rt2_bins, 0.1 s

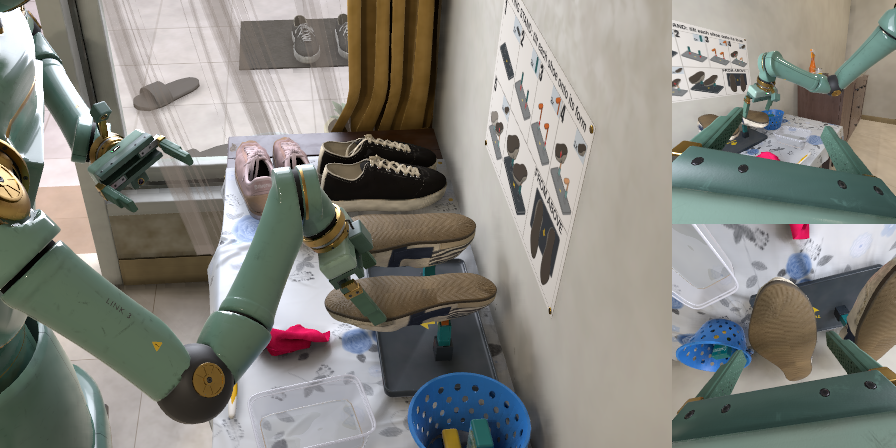R 645 -166 176, 50 -10 -86, 19 98 0, 110. L 368 85 249, 48 -87 12, -83 -49 -26, 108. Base. Camera 354 -1014 1028, 21 75 -63, 96 -27 0

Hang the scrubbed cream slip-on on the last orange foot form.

0 125 118 135 128 128 128 0 128 128 128 128 128 128 6 128 128 128
